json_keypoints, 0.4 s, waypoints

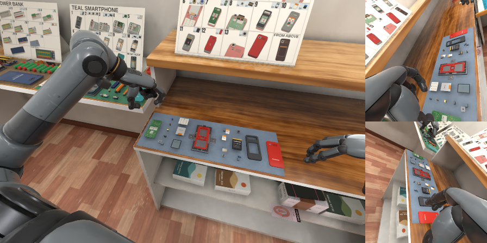R 441 -239 144, 0 -1 -100, 43 90 -1, 96, tips 17 -13 122, 29 106 123, 6 107 125, -18 107 121. L 462 302 163, 0 1 -100, -77 63 0, 26, tips 17 -18 109, 27 -75 109, 6 -44 75, -13 -40 67. Base. Camera 125 32 506, 65 27 -71, 39 -92 0
{"right": {"points": [441.9, -237.9, 264.2, 416.5, -291.3, 144.8, 466.1, -186.4, 143.7], "thumb": [16.9, -12.8, 121.9], "index": [29.1, 106.0, 123.5], "middle": [5.6, 107.1, 124.6], "ring": [-18.0, 106.9, 121.0]}, "left": {"points": [462.4, 301.5, 283.5, 444.7, 316.6, 163.6, 479.9, 287.8, 163.4], "thumb": [17.2, -17.6, 108.5], "index": [26.6, -75.4, 109.4], "middle": [5.6, -43.7, 75.0], "ring": [-13.1, -40.3, 66.7]}, "base": [0.0, 0.0, 0.000]}

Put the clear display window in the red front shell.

{"right": {"points": [441.4, -238.0, 264.0, 416.6, -291.4, 144.5, 466.3, -186.6, 143.6], "thumb": [16.8, -12.7, 121.9], "index": [29.1, 105.9, 123.5], "middle": [5.6, 107.0, 124.6], "ring": [-18.0, 106.8, 121.1]}, "left": {"points": [468.5, 242.1, 204.8, 461.7, 255.3, 84.9, 475.4, 229.6, 84.8], "thumb": [18.1, -31.9, 103.9], "index": [25.6, -62.3, 105.1], "middle": [5.6, -43.8, 71.7], "ring": [-13.1, -40.4, 63.4]}, "base": [-0.1, 0.0, -0.001]}
